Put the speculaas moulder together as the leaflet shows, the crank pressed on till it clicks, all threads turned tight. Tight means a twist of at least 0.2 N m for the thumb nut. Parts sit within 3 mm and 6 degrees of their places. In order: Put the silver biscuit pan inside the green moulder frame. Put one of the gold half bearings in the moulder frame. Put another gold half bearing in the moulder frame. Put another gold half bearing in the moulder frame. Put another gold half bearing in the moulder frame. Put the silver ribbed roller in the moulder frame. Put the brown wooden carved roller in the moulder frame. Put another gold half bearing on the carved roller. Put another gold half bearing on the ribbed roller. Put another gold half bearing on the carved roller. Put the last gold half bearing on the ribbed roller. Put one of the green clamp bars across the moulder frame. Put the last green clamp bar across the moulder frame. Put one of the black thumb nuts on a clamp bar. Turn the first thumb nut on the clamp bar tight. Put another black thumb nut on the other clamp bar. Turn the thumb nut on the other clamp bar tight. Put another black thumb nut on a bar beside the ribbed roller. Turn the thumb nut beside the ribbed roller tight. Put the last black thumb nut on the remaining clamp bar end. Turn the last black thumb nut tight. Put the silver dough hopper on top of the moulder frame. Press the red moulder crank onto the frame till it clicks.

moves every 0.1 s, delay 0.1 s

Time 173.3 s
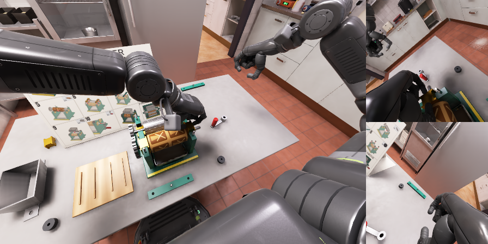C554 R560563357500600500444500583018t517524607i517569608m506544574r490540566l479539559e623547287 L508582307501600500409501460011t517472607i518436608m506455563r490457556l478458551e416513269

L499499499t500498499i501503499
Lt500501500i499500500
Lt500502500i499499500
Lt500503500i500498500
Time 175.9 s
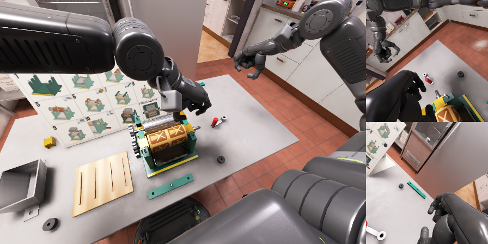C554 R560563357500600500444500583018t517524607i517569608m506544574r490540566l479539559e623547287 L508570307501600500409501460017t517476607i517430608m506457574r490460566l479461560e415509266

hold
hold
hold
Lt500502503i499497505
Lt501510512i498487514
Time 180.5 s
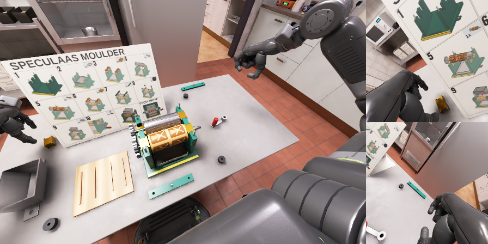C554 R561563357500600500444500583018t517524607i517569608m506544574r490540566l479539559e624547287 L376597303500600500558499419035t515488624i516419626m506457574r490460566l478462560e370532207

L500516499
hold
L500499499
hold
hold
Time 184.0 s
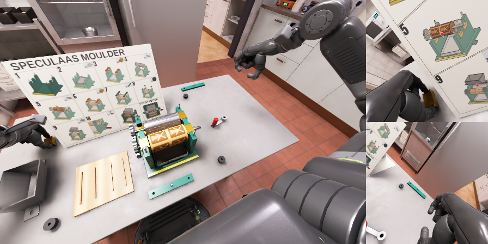C554 R561563357500600500444500583018t517524607i517569608m506544574r490540566l479539559e624547287 L377611303500600500559500420015t515474624i515433625m506456568r490460559l479460554e368539211

L499488496500496500500
L498488493500489500500m500499499r499498499l500499499
L498492491500482500500e501494504
L497496489500476500500t500492498i501508498e502493509
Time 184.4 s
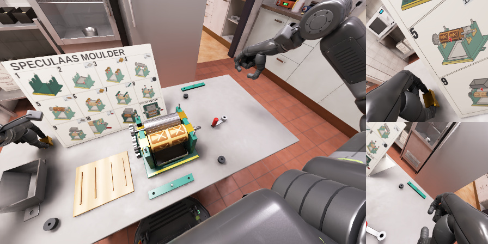C554 R561563357500600500444500583018t517524607i517569608m506544574r490540566l479539559e624547287 L376608301500600500568500426015t515474624i515433625m506456565r490458558l479459553e368539210

L497498488500474500500t500491498i501509498m500500499r500499499l500499499
L497500489500475500500t501490497i502510497m500500498
L498502492500480500500t501488497i502512497r500499498l500499499
L498505494500488501500t501487497i502513496l500500499
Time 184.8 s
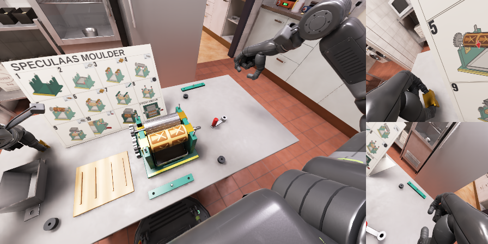C554 R560563357500600500444500583018t517524607i517569608m506544574r490540566l479539559e624547287 L375608297500600500588500453014t515474624i515434625m506456564r490457557l478458552e369537214

L499508495500494500500t501486497i502513496
L499506496499498500500
hold
L500499499
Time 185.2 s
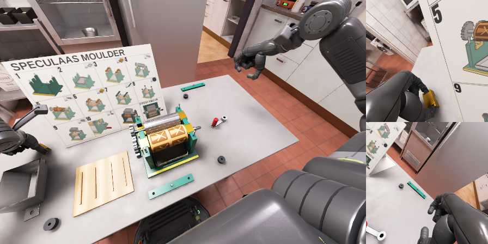C554 R560563357500600500444500583018t517524607i517569608m506544574r490540566l479539559e624547287 L375611296500600499592500461014t515474624i515434625m506456563r490457556l478458551e369538216

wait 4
L500500500
L500501500
L500501499
L500501499
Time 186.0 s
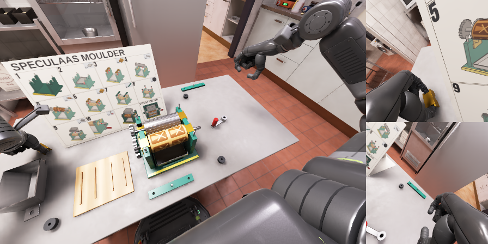C554 R560563357500600500444500583018t517524607i517569608m506544574r490540566l479539559e624547287 L375611296500600499592500460014t515474624i516434625m506456563r490457556l478458551e369538216

hold
L500500499
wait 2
Lt501493499i501507499
Lt500501500i500501500
Li500499500
Lt500502500i500499500
Lt500502500i500498500
Lt500503500i500497500
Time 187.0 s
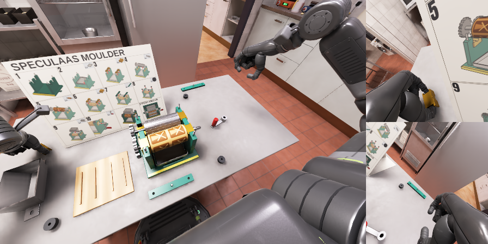C554 R560563357500600500444500583018t517524607i517569608m506544574r490540566l479539559e624547287 L375612296500600499592500460017t515475624i515432625m506456563r490457556l478458551e369539216

Lt500507500i500493500m500501504r500502503l501502502
Lm500500506r500503504l501502503
Lm500500506r500502507l501502506
Lm500500506
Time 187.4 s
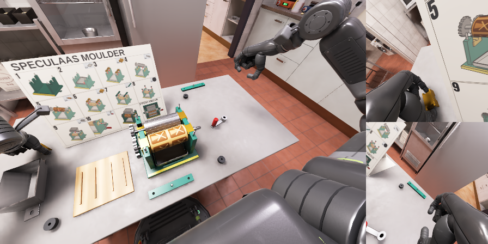C554 R560563357500600500444500583018t517524607i517569608m506544574r490540566l479539559e624547287 L375612296500600499592500460027t515482624i515425625m506456568r490459559l479460554e369539216

Li500499500m500501505r500501503
Lm500500504r500500502l500500502
Lr500500502l500500502
Lr500500502
hold
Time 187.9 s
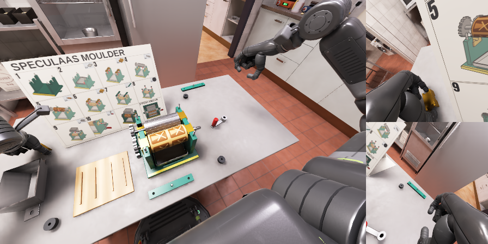C554 R560563357500600500444500583018t517524607i517569608m506544574r490540566l479539559e624547287 L375612296500600499592500460028t515483624i515424625m506456574r490460565l478461559e369539216

Lr500500501
hold
L500498499
L500491499
L500484499
L499481499
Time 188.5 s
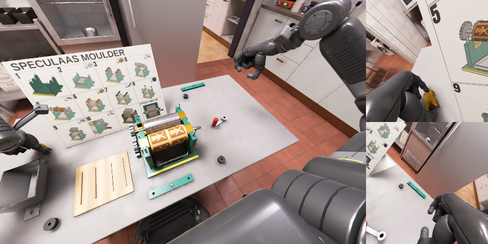C554 R560563357500600500444500583018t517524607i517569608m506544574r490540566l479539559e624547287 L375610296500600499592500460028t515483624i515424625m506456574r490460566l479461559e369538216

L499483499
L500489499
hold
hold
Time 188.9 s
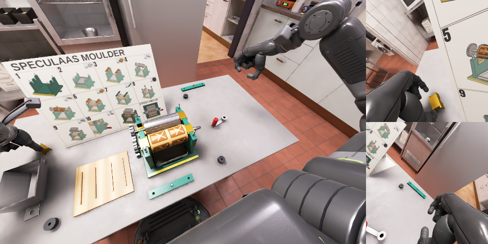C554 R560563357500600500444500583018t517524607i517569608m506544574r490540566l479539559e624547287 L375604296500600499592500460028t515483624i515424625m506456574r490460566l479461559e369537214

hold
hold
hold
L500500499
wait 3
Lt500501500i500498500
Lt500507501i499491501
Lt500517501i499481501
Lt500524499i500476498
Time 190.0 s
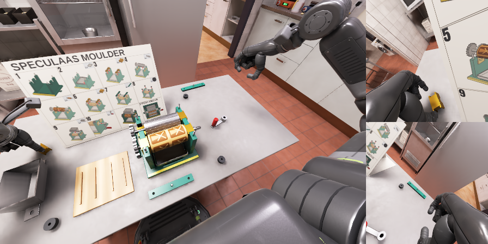C554 R560563357500600500444500583018t517524607i517569608m506544574r490540566l479539559e624547287 L375604296500600499592500460035t515487625i515417626m506456574r490460566l479461559e369537214

Lt500522498i501481497
hold
hold
hold
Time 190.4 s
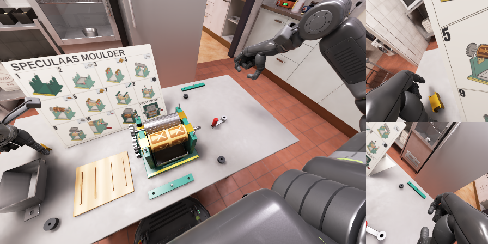C554 R560563357500600500444500583018t517524607i517569608m506544574r490540566l479539559e624547287 L375604296500600499592500460072t515512623i515394624m506456574r490460566l479461559e369537214

hold
L500488499t500490502i500505502e501492499
L500476499501501500500t500484502i500511502
L500471500501507500500t500485498i500511501
L500476499500514500500t500490494i500512497
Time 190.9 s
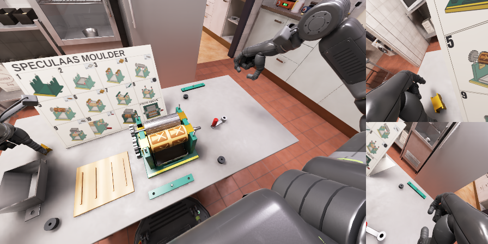C554 R560563357500600500444500583018t517524607i517569608m506544574r490540566l479539559e624547287 L375600296500600500592500460060t515503625i515400625m506456574r490460566l479461559e369535214

L500483499500521500500t500491488i499511491
L500490499500527500500t501490485i500512484
L499495500500530500500t500495491i501511486
L499497499500530499500t501494493i501503492
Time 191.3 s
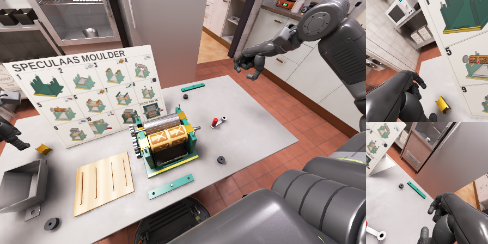C554 R560564357500600500444500583018t517524607i517569608m506544574r490540566l479539559e624547287 L375593296500600500578500437036t516488613i515418616m506456574r490460566l479461559e369535206

L499497499500530499500t500498498i500500499
L499497499501530500500t500497499i500501500m500500499r500500499
L500499500501529500500t500500499i500502499m499500500r500500501
Re500501500 L500500499500530500500t500497499i500501500r500499500e501502490
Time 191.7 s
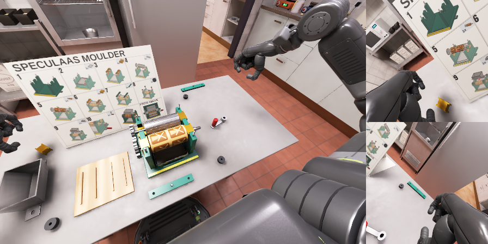C554 R560564357500600500444500583018t517524607i517569608m506544574r490540566l479539559e624547287 L375592297500600500545500411029t516483607i516422609m506456574r490460566l479461559e368539197

L500500500500530500500t501494498i501504498m500500498r500500498l500500498
L499501500501530500500t500499500i500501500m501500500r499500500l501500500
L499502500501530499500t500502500r500500501
L499503499500530500500l500500501
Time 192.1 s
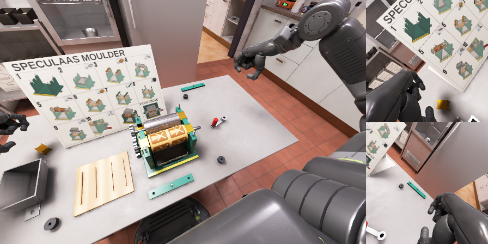C554 R560563357500600500444500583018t517524607i517569608m506544574r490540566l479539559e624547287 L375593297500600500505500400023t517479606i516426607m506456573r490460565l479461558e368540195

L500504499500530500500i500499500
L500507500500527500500
L500516500500518500500
L500524500500509500500
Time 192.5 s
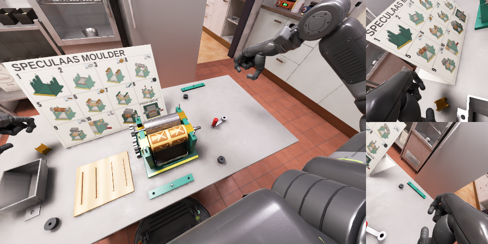C554 R560563357500600500444500583018t517524607i517569608m506544574r490540566l479539559e624547287 L374595297500600500466500406027t516482606i516424608m507456574r490459566l478461559e368541198

L500528498e499505505
L500523499e500502501
L500513499
L500504499
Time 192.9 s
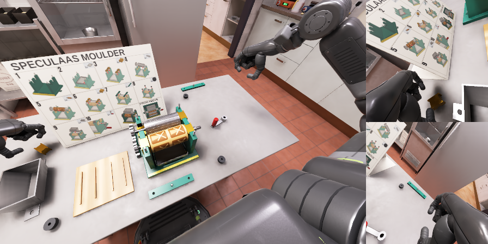C554 R561563357500600500444500583018t517524607i517569608m506544574r490540566l479539559e624547287 L375605296501600499459499409027t516482606i516424608m507456574r490459566l478461559e368543200

hold
hold
hold
L500507501501501500500t500499500i500501499
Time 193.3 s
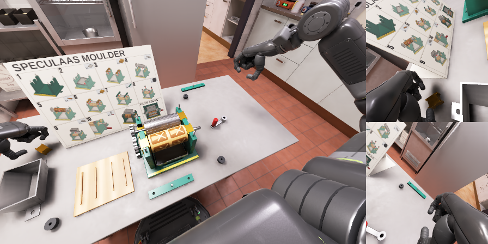C554 R560563357500600500444500583018t517524607i517569608m506544574r490540566l479539559e624547287 L374606297500600499459500409027t516482606i516424608m507456574r490459566l478461559e368544200

L500515501t500497500i501504499m500500499r500500499
L500519501t500499500i500502500m499500500r500501500
L499516500t500498500i500501500
L499510500t500495499i500504499m500500498r500500498l501500498
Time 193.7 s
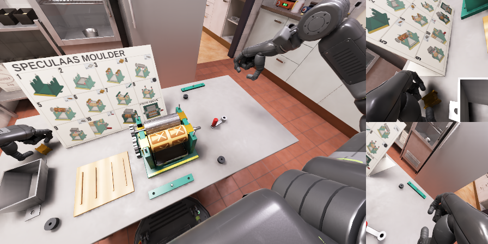C554 R560563357500600500444500583018t517524607i517569608m506544574r490540566l479539559e624547287 L374612297501600500458500409024t516480606i517427607m506456573r490460566l478461559e368545201

L500503499t500501500i500501500m500500501r500499500l501500500
Lt500498500i500503500m501500500r500499499
Lt500501501i499498501m500500502r500500501l500500501
hold
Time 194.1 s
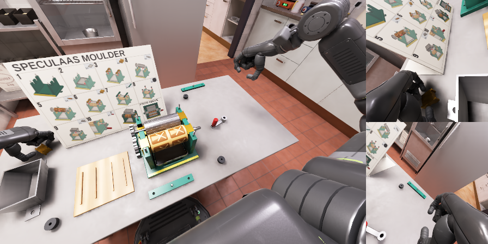C554 R560563357500600500444500583018t517524607i517569608m506544574r490540566l479539559e624547287 L374614297500600500458500409021t516478606i517429607m506456574r490459565l479461559e368546202

Lt501498500i501505500
Lt501495500i501505500
Li501505500
Lt500496500i500505500
Lt500498500i500505500
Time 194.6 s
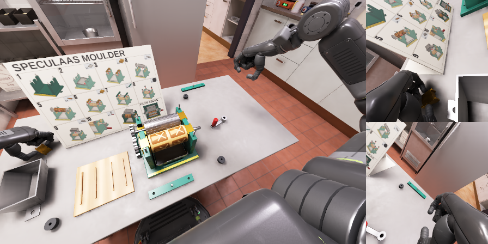C554 R560563357500600500444500583018t517524607i517569608m506544574r490540566l479539559e624547287 L374614297500600500458500409015t517475607i518433608m506456575r490460566l479461559e368546202

Lt500498500i500505500
Lt500501499i500501499
Lt500498498i500503498m500500498r500500499l500500499
Lt500495498i501506497m500500497r500500497l500500497
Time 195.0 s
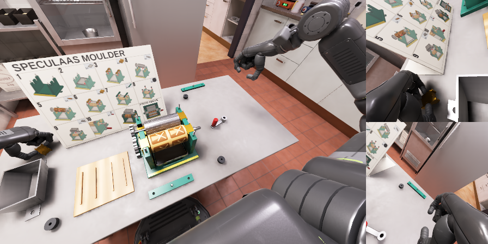C554 R560563357500600500444500583018t517524607i517569608m506544574r490540566l479539559e624547287 L374614297500600500458500409013t517474606i518436608m506456574r490460566l479461559e368546202

Lt501493498m500500497l501500497
Lt501493498i501508497m500500497r500500497
Li502509497m500500497r500500497l501499498
Lt501493497m500500497l500500498
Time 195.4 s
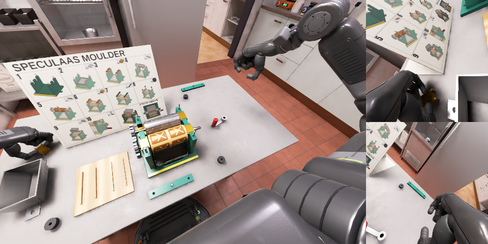C554 R560563357500600500444500583018t517524607i517569608m506544574r490540566l479539559e624547287 L374614297500600500458500409011t517472606i518436608m506456570r490460562l479461556e368546202

Lm500500497r500500497l500500498
Li501509496m500500497r500500497l500500498
L500498499
L500488499m500500497r500499498l500499498
